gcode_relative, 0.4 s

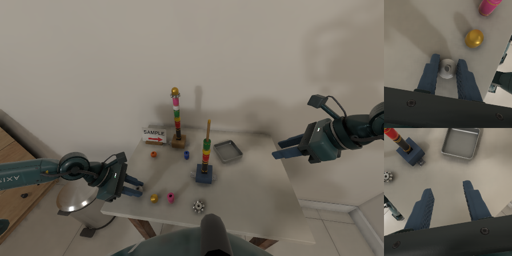R 417 -211 197, 34 48 -81, 82 -57 0, 43. L 334 225 24, 17 -57 -80, -96 -27 -1, 25. Base. Camera 114 10 511, 76 9 -65, 12 -99 0

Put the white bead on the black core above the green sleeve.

T2 G91 G1 X10.9 Y-29.3 Z66.7 A-0.1 B0.4 C1.9 S0.0
